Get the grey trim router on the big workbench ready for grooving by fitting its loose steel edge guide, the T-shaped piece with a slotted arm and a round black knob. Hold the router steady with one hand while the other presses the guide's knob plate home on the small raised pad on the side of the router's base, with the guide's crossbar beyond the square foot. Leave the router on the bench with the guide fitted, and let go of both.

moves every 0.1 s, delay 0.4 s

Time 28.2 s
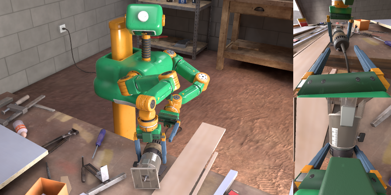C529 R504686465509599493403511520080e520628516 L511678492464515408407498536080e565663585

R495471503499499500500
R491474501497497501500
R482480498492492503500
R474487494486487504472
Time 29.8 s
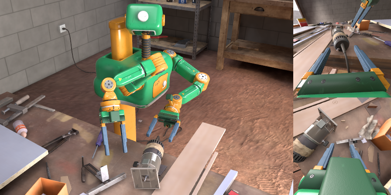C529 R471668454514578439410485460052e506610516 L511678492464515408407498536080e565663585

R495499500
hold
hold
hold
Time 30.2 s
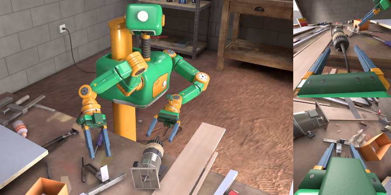C529 R459668450525562426423467446052e488607509 L511678492464515408407498536080e565663585

R501502499500500500472 L498501497
R503506496501500500500 L498502493500499500500
R504510493 L497502487501498500500
R505512491502500500500 L495503483501498500500
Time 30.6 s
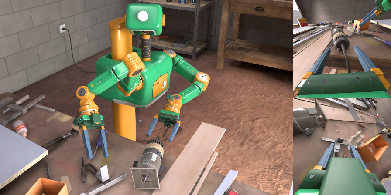C529 R458668450524561424424463446052e486607509 L511678492464515408407498536080e565663585

R504511491 L494503482
R504510492 L494503484500499500500
R503508493 L495502486
R502506494 L495502488
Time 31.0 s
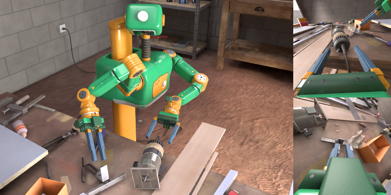C529 R459670448524561425424464446024e487608507 L510679488465516407406498535080e563663583

R501504496 L496501492
R501502498 L498501496
L499500499
hold
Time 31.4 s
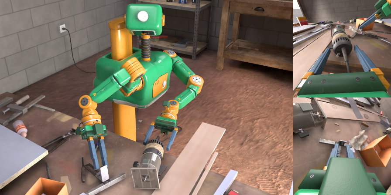C529 R461675444524563426424465445024e487611505 L508681480467516407406497533080e556664578

hold
R500499501500500500476 L500500501500500500460
L500500501500500500460
L500499502500500500460
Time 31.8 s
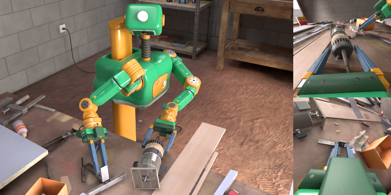C529 R461676442524563426424465445024e487612504 L507681478467516407406497533080e553664576

L501499501500500500490
L501499501500500500490
L501499501500499500490
hold
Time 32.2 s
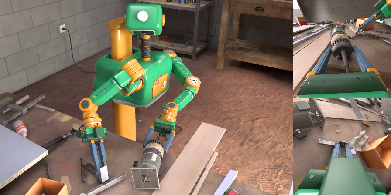C529 R461676442524563426424465445017e487612504 L506681477466516407406497534070e553664576

hold
hold
hold
hold
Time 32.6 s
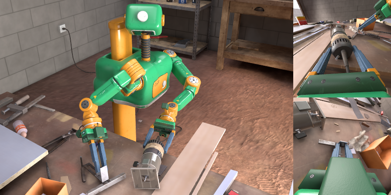C529 R461676442524563426424465445017e487612504 L507681477467516407406497533070e554664576

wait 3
R500495501
R501489501
R502483502499499502500
R503478502498497505500
R507474502496491511500
R511471502494486517500
R513474502493484520500
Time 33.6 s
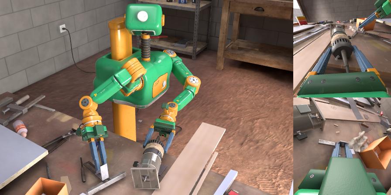C529 R462673442524563426424465445017e488611505 L507681477467517407406497533070e554663576

R514479502492483521500
R515483502492482522500
R515486502492482522500
R514489502492482522500
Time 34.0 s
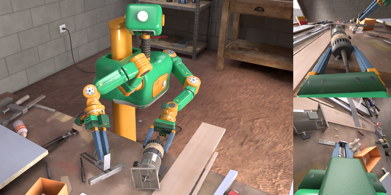C529 R465663442523563426442448438017e493608509 L507681477467517407406497533070e553663576

R514491502492482522500
R515493502493482523500
R515495503493483522500
R515497503492483522500
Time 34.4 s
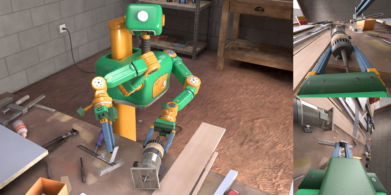C529 R471656443521562425479428434017e501608514 L507681477467516407406497533070e553663576

R515498503492482522500
R515500502493482522500
R515501502493482522500
R515503503493482523500
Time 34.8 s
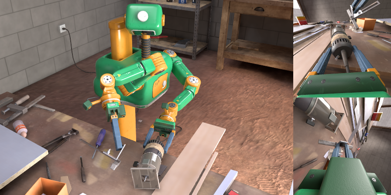C529 R478654443520561424521421442017e508611517 L507681477467516407406497533070e553663576

R515503503493483523500
R515504503493483522500
R515505503493482522500
R515505503492482523500
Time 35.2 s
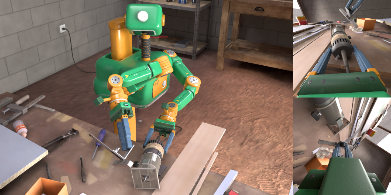C529 R483654444520560423555428458017e514614519 L507681477467516407406497533070e553663576

R515505503492482523500
R515505502493483522500
R514505502494484520500
R510504503495488514500
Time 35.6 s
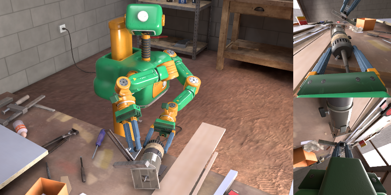C529 R491657444520558421586452486017e519620521 L507681477467516407406497533070e553663576

R505502503497493508500
hold
hold
hold
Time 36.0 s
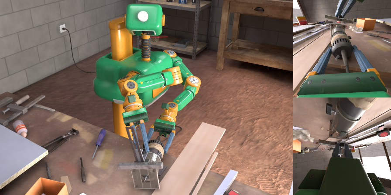C529 R497659445521557421597481512017e524626524 L507681477467516407406497533070e553663576

R500502500499500501500
R500505499498499502500
R500506499498499502500e500503498
R500505500498499502500
R501505500
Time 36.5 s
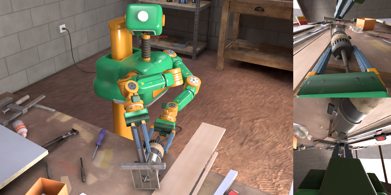C529 R497660445522557421598485516017e525627524 L507681477467516407406497533070e553663576

R501505501
R500503501
hold
hold
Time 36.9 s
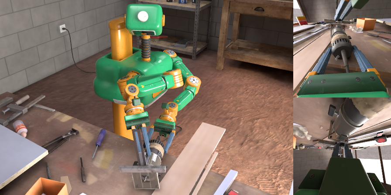C529 R497663444522556420598488518017e525629523 L507681477467516407406497533070e553663576

hold
R499499501499501499500
R498499501499501498500
R499500501499501498500
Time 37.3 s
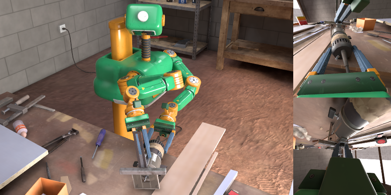C529 R498664444521556420598488518017e526630523 L507681477467516407406497533070e553663576

R500501501
R500501501
R500502501
R500502501
R500502502
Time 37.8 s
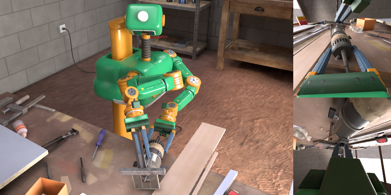C529 R497665444522555419598486517017e525630523 L507681477467516407406497533070e553663576

R500502502
R500503501
R500504500
R500506499
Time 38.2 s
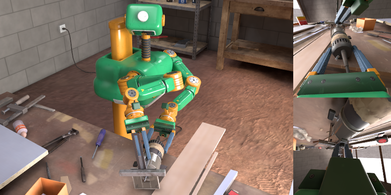C529 R497666443522555419598486517017e526631523 L507681477467516407406497533070e553663576

R500507499
R500508499501501500500
R500500500500500500500 L500501500500500500500
R499500500501500500500
